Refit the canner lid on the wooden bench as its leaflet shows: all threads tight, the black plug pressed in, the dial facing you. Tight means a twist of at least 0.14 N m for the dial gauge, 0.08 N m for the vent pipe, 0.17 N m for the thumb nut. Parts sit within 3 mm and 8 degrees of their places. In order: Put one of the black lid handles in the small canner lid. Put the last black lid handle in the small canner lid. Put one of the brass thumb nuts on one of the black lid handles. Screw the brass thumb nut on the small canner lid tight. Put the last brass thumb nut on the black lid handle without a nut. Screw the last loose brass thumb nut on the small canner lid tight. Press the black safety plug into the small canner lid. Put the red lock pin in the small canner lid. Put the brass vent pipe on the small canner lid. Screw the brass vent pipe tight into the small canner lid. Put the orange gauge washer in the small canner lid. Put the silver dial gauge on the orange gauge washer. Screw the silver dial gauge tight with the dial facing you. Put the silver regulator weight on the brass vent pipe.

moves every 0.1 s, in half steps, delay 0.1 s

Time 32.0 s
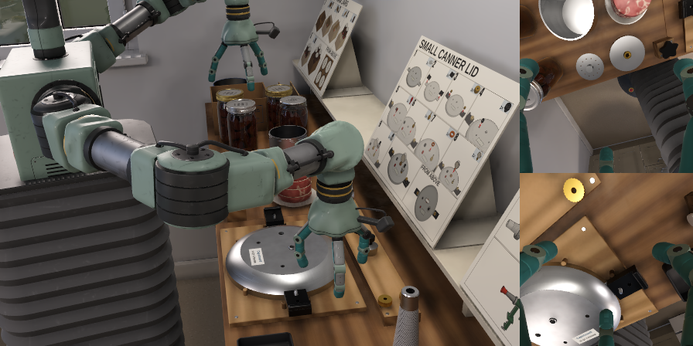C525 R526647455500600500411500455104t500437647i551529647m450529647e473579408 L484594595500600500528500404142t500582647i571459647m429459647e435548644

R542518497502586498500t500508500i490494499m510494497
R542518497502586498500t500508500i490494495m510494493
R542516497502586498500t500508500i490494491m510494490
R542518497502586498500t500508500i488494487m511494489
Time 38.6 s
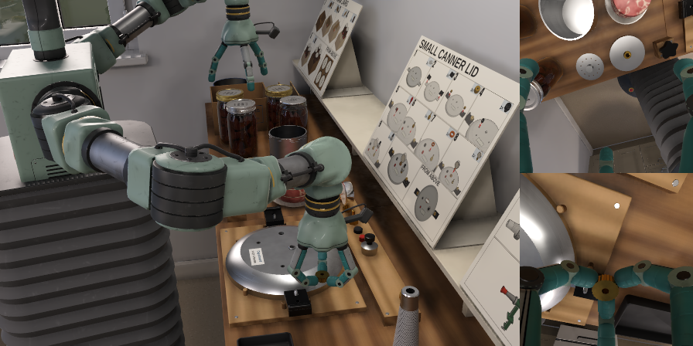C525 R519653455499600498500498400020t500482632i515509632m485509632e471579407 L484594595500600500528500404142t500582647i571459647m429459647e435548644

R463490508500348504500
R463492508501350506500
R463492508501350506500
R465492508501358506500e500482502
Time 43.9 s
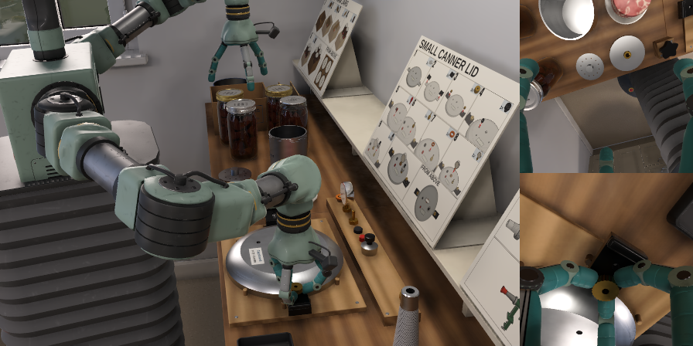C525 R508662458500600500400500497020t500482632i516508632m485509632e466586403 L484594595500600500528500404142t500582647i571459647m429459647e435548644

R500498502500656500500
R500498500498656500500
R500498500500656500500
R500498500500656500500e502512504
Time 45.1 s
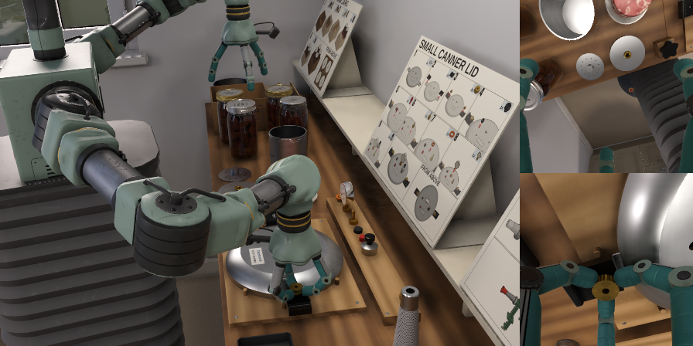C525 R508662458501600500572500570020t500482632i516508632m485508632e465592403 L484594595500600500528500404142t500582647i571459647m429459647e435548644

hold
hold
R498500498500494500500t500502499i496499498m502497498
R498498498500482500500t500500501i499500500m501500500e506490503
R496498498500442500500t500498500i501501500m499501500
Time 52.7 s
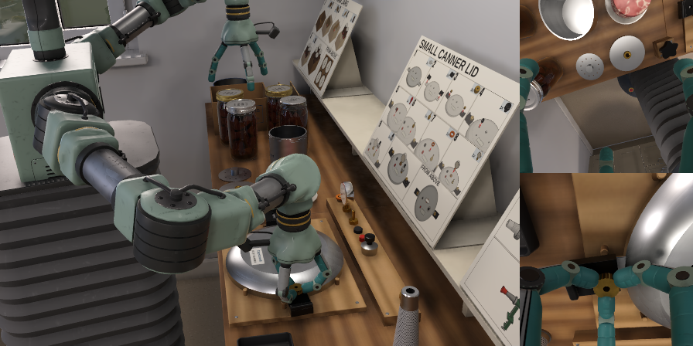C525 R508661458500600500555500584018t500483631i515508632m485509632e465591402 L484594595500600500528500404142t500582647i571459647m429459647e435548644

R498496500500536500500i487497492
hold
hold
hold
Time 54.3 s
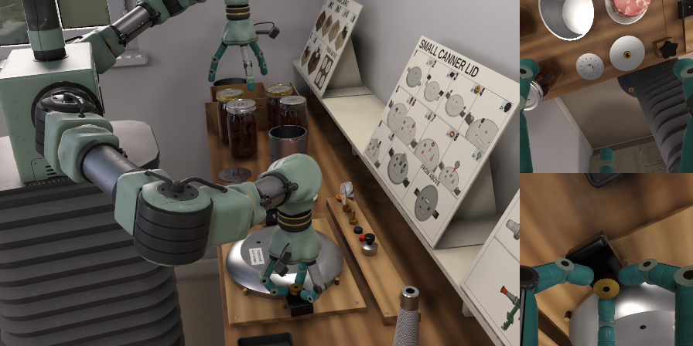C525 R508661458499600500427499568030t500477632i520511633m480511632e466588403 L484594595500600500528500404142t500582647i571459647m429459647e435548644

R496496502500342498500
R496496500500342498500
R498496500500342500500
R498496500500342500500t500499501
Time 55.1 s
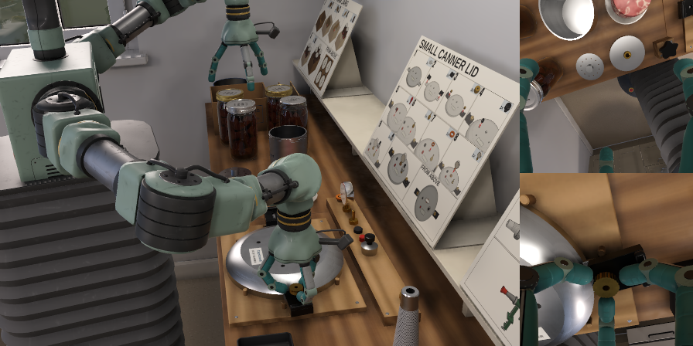C525 R508661458500600500447500415031t500476633i520512633m480512632e467584403 L484594595500600500528500404142t500582647i571459647m429459647e435548644

R496496500500344500500
R496496500500344500500
R496498502500344500500
R498496502500342500500
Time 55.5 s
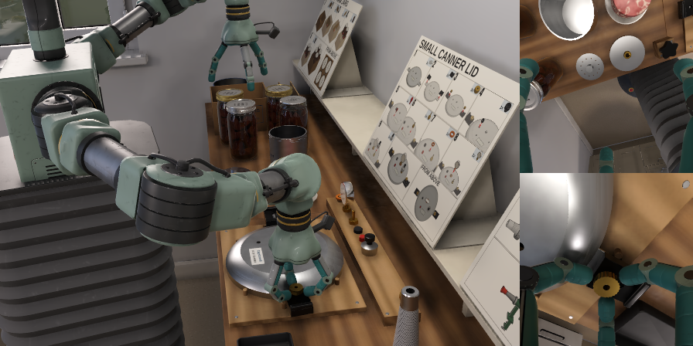C525 R508661458500600500531500405031t500476633i520512633m480512632e467582404 L484594595500600500528500404142t500582647i571459647m429459647e435548644

R498496502500342500500
R498496500500342500500e509482507 Le504500498
R498496500500342500500
R498498500500350500500
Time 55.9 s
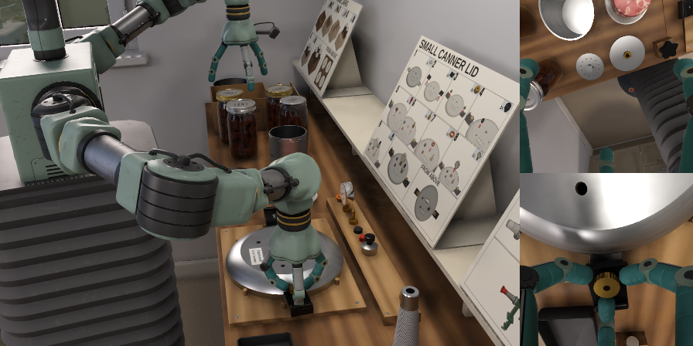C525 R508661458500600500593500464031t500476633i520512633m480512632e468580404 L484594595500600500528500404142t500582647i571459647m429459647e435548644

R498498500500392500500
R496498502500440500500
R496496502500478500500
hold
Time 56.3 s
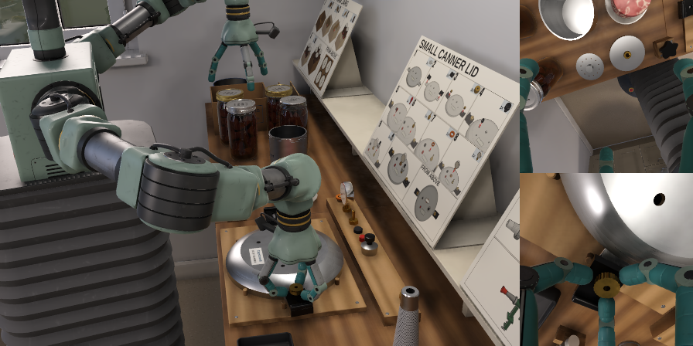C525 R508661458500600500598500521031t500476633i520512633m480512632e468578404 L484594595500600500528500404142t500582647i571459647m429459647e435548644

hold
hold
Rt500506500i496497500m504497500
hold
Ri496497500
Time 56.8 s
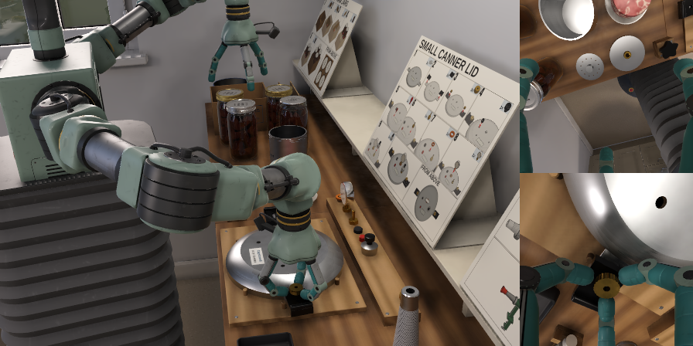C525 R508661458500600500597500522026t500479633i518510633m482511632e468578404 L484594595500600500528500404142t500582647i571459647m429459647e435548644

Rt500504500i495498500m504498500
Rt500499500i499500500m501500500
Rt500503497i495497496m505497496
R498498500t500506495i491495493m510494493
Rt500509494i488493491m513493491
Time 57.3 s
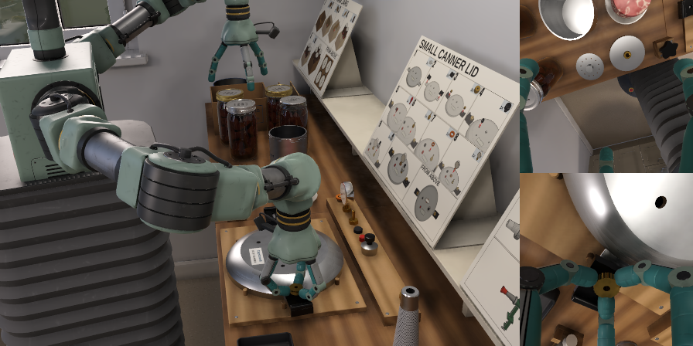C525 R508661458500600500598500522021t500482632i515509632m484509632e468578404 L484594595500600500528500404142t500582647i571459647m429459647e435548644

R498496500500524500500t500506496i490495493m510495494
R496496500500568500500t500504497i492496495m507497496
R496496502500612500500
R496496502500636500500m507496496
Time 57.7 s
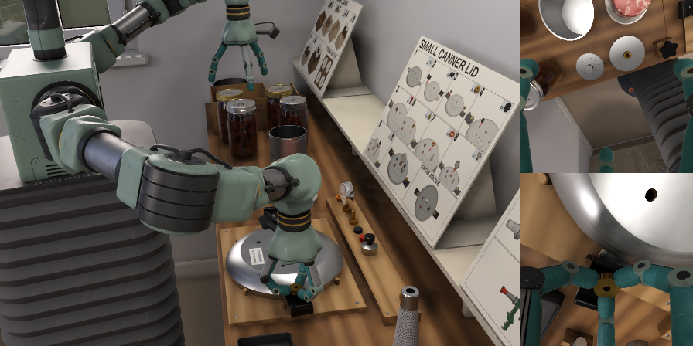C525 R508661458500600500600500503019t500482632i515508632m485509632e468578404 L484594595500600500528500404142t500582647i571459647m429459647e435548644

R498496502500644500500t500505497
R498496500500646500500t500506497i490495494m509495494
R498496500498648500500t500507496i489494492m510494493e506504503
R498496500498648500500i488494492
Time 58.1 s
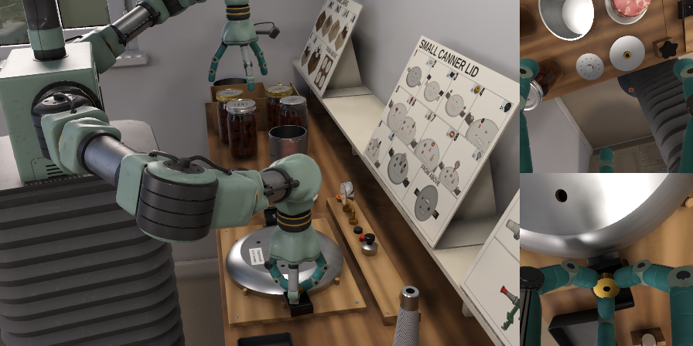C525 R508661458500600500572500431019t500482632i515508632m485508631e468581404 L484594595500600500528500404142t500582647i571459647m429459647e435548644

R498496502498648500500
R498496502500648498500
R498496500500648498500
R498496500500648498500
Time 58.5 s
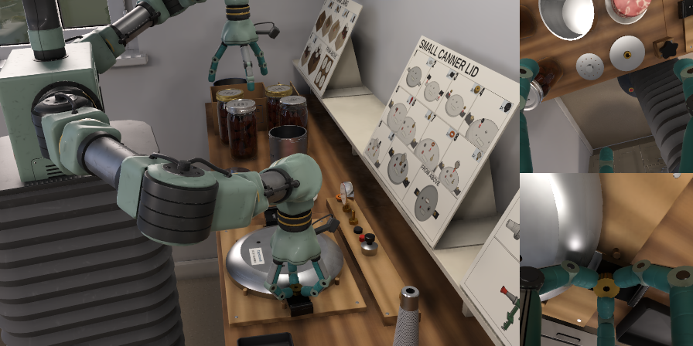C525 R508661458499600500498500400019t500482632i515508631m485508631e468582404 L484594595500600500528500404142t500582647i571459647m429459647e435548644

R498496500500646500500
R498496500500648500500
R498496500500648500500
R498496500500648500500
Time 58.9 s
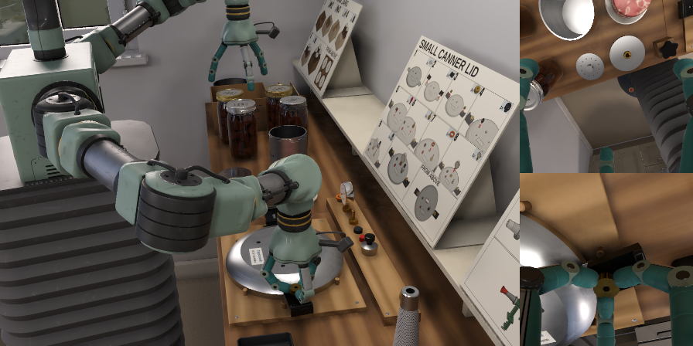C525 R508661458500600500425500433019t500482632i515508631m485508631e467584403 L484594595500600500528500404142t500582647i571459647m429459647e435548644

R496496500500646500500e500506500
R496496500500646500500
R496496500500648500500
R498496500500648500500
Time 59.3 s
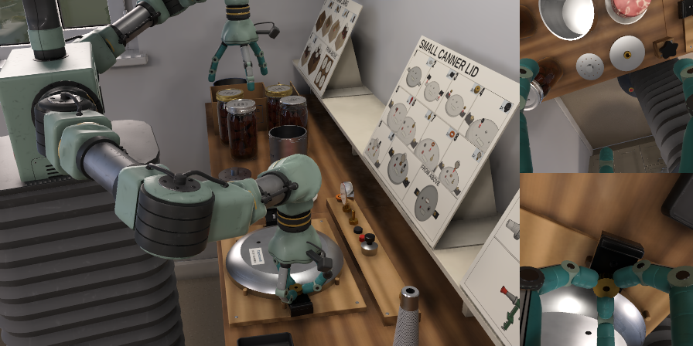C525 R508661458500600500400500509019t500482632i515508631m485508631e466586403 L484594595500600500528500404142t500582647i571459647m429459647e435548644

R498496500500648500500
R496496500500648500500
R496496500500648500500
R496496500500648500500
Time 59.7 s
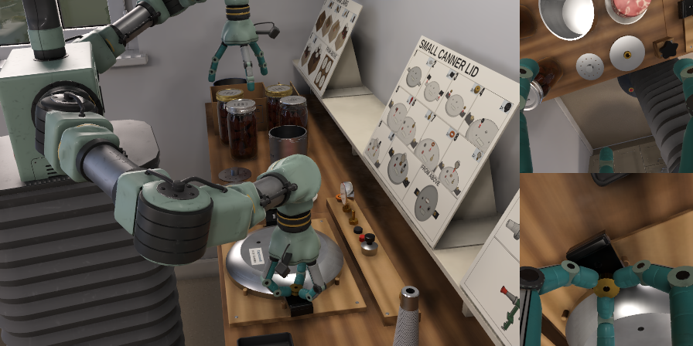C525 R508661458500600500439500579019t500483632i515508631m485508631e466588403 L484594595500600500528500404142t500582647i571459647m429459647e435548644

R498496500500646500500e505510506
R498496502500646500500
R498496502500648500500
R498496502500648500500
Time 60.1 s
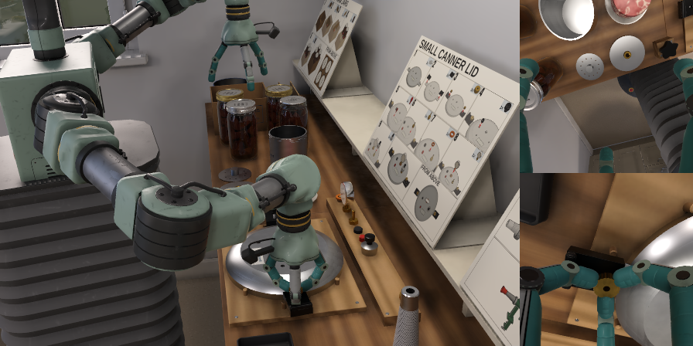C525 R508661458500600500516500599019t500483632i515508631m485508631e465590403 L484594595500600500528500404142t500582647i571459647m429459647e435548644

R498496502500624500500
R498496500500578500500
R498496502500536500500
Rt500504498i492496495m507497496
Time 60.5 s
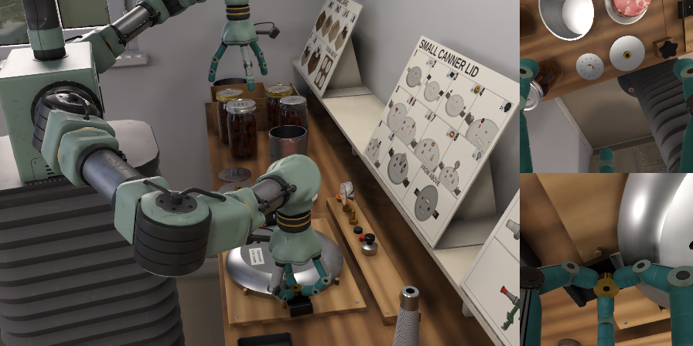C525 R508661458500600500572500570019t500483632i515508631m485508631e465592403 L484594595500600500528500404142t500582647i571459647m429459647e435548644

hold
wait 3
R496496500500496500500t500503499i496498498m504498498
R496496500500484500500t500501500i499500500m501500500
R496496500500444500500t500498500i501501500m499501500
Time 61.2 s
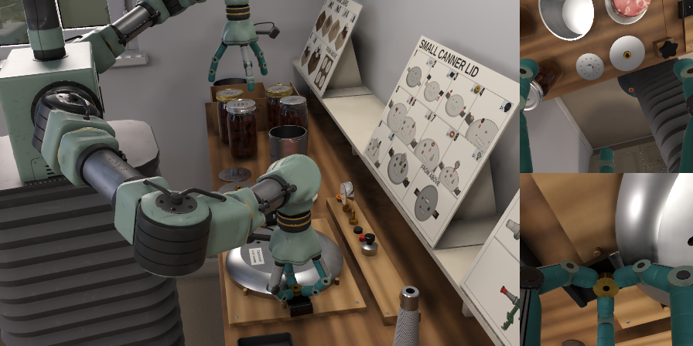C525 R508661458500600500573500569020t500482632i516508632m485508632e465592403 L484594595500600500528500404142t500582647i571459647m429459647e435548644

R498498502500398500500t500497500i502501500m498501500e506486501
R498498502500362500500t500496499i503501499m497502499
R498498500500348500500
R496496500500344500500t500498500
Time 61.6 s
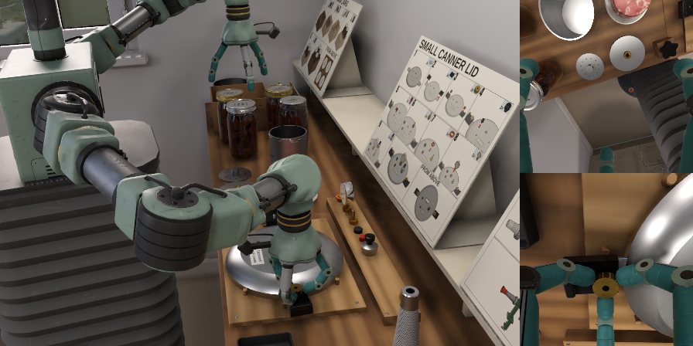C525 R508661458500600500527500596026t500478632i518509632m482509632e465590403 L484594595500600500528500404142t500582647i571459647m429459647e435548644

R496496500500344500500i501501500m499501500
R496496500500342500500i501502501m499501501
R498496500500342500500m499501501
R498498500500342500500m499501501
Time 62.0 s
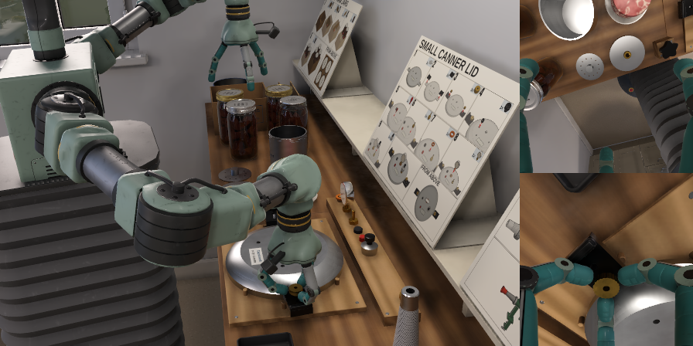C525 R508661458500600500443500582029t500477632i520511632m481510632e466588403 L484594595500600500528500404142t500582647i571459647m429459647e435548644

R498498502500342500500e511484507
R498496502500342500500
R498496502500342500500
R498496500500342500500
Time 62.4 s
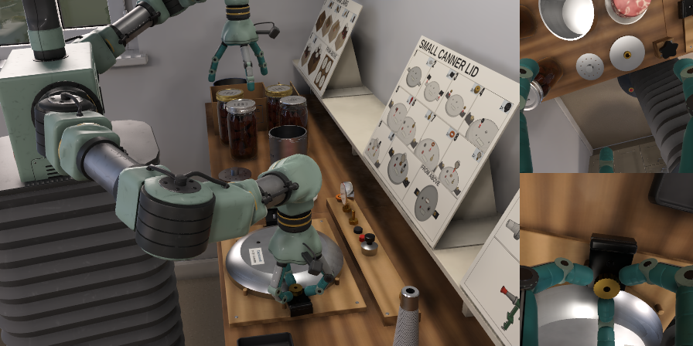C525 R508661458500600500400500509030t500477632i520511632m480511632e466586403 L484594595500600500528500404142t500582647i571459647m429459647e435548644

R496498502502342500500
R496496502502342500500
R496496502500344500500
R498496500500344498500e506484503
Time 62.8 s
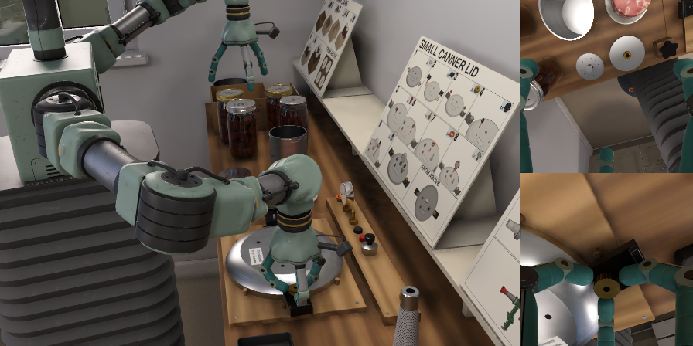C525 R508661458499600500430500429030t500477632i520511632m480511632e467585403 L484594595500600500528500404142t500582647i571459647m429459647e435548644

R498498500500342500500
R498496500500342500500
R498496502500342500500
R498496502500342500500
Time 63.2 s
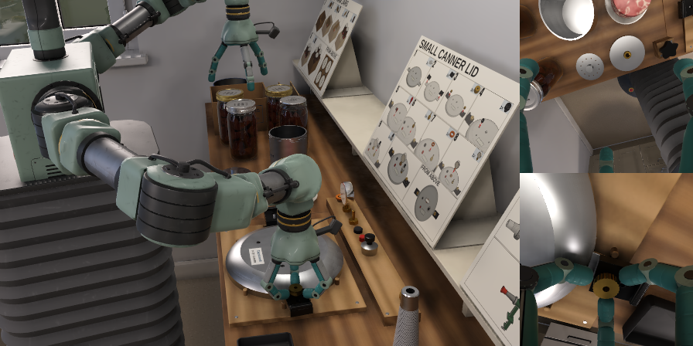C525 R508661458500600500510500401030t500477632i520511632m480511632e467582404 L484594595500600500528500404142t500582647i571459647m429459647e435548644

R498498502500342500500
R496498500500342500500
R496498500500344500500e507484505 Le504502498
R496496500500344500500
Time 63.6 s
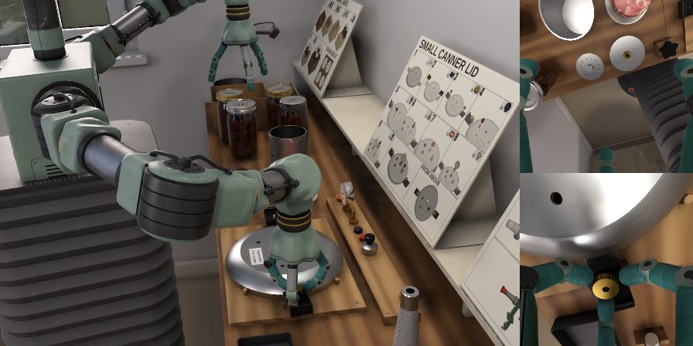C525 R508661458500600500583500445030t500477632i520511632m480511632e468581404 L484594595500600500528500404142t500582647i571459647m429459647e435548644

R498496500500352500500
R498496500500390500500
hold
hold
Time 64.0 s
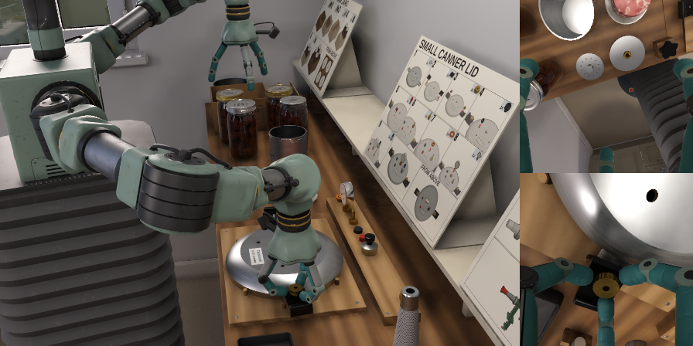C525 R508661458500600500599500517030t500477632i520511632m480511632e468578404 L484594595500600500528500404142t500582647i571459647m429459647e435548644

hold
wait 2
Rt500505500i496498500m504498500
hold
Ri496498500m504498500
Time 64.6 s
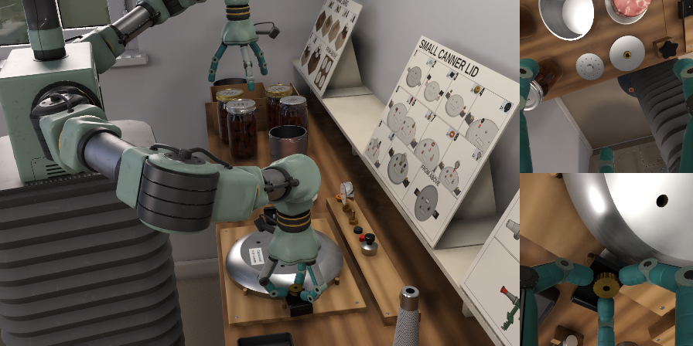C525 R508661458500600500598500522029t500478632i519511632m480511632e468578404 L484594595500600500528500404142t500582647i571459647m429459647e435548644

Rt500503500i496498500m504498500
Rt500498500i500499500m501500500
Rt500502498i496497497m505498497
Rt500505496i491495493m509495493
Rt500509495i488493491m512493491
R496496502500524500500t500507496
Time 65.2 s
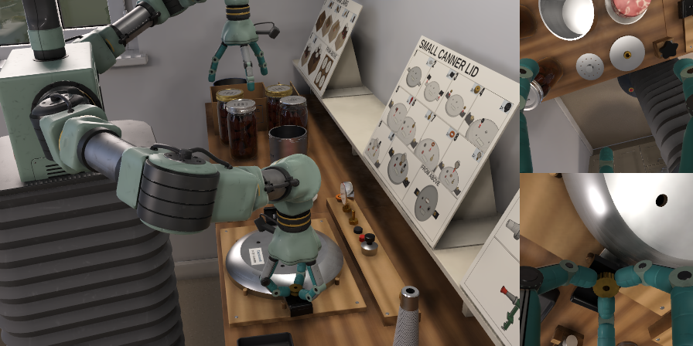C525 R508661458500600500598500522020t500482631i516509632m485509632e468578404 L484594595500600500528500404142t500582647i571459647m429459647e435548644

R496494502500568500500i489494493m510494493
R496494502500610500500
R496494502500636500500
R498496502500644498500e504508502
